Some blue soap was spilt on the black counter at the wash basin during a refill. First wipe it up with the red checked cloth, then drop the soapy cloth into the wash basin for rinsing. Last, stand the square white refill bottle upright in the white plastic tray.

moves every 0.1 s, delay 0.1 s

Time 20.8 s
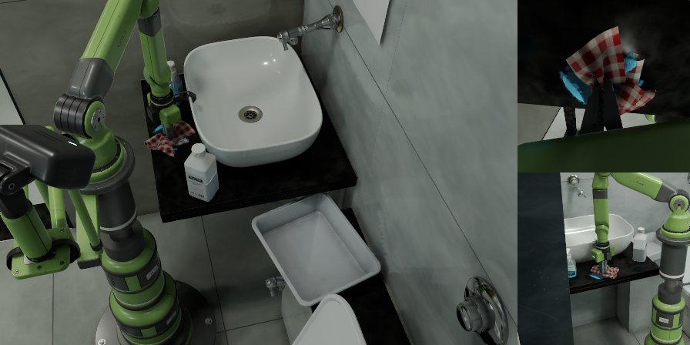C549 R435783532500600500558500418004

R501502504
R499502513
R498502519
R498502518
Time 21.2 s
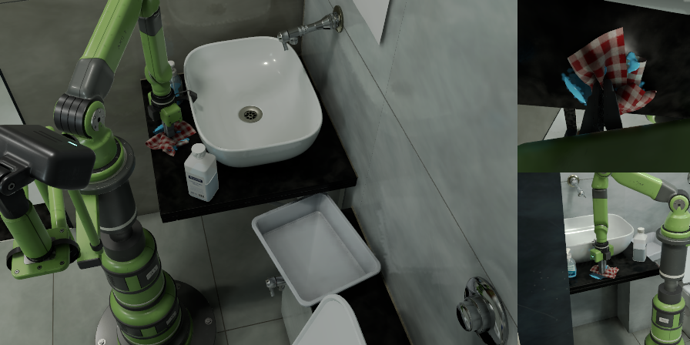C549 R435783534500600500558500418004

R498500514
R498490509
R499477506
R499462502
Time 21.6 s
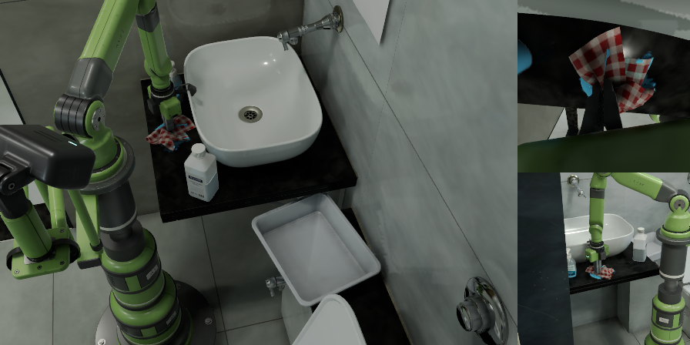C549 R434780539500600500558500418004

R499452499
R499448498
R500450498
R500461498
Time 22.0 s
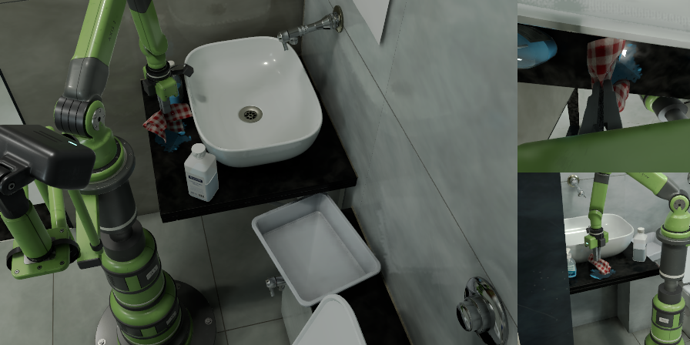C549 R434762539500600500558500418004

R500473499500500501500
R500487499
hold
hold
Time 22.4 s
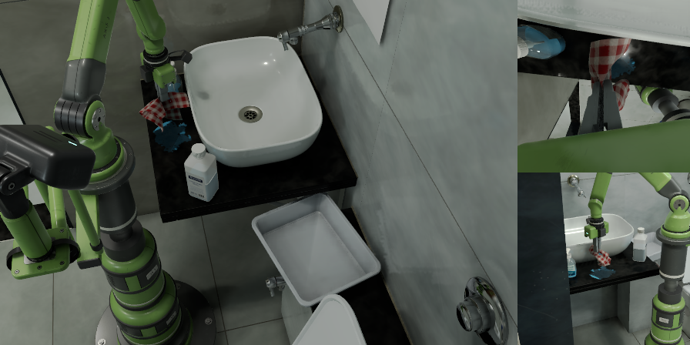C549 R434753538499600500558501418004

R500500500
hold
hold
hold
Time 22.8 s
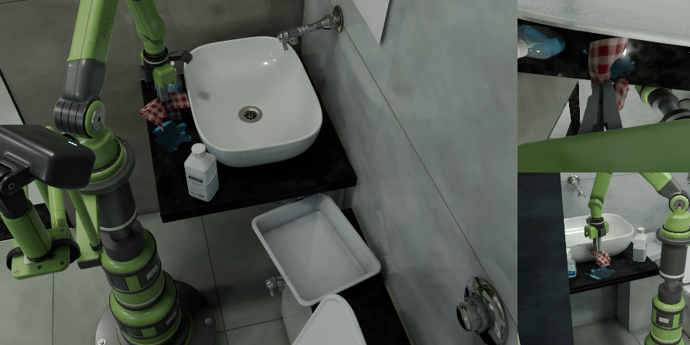C549 R434753538499600500558501418004

hold
hold
hold
hold
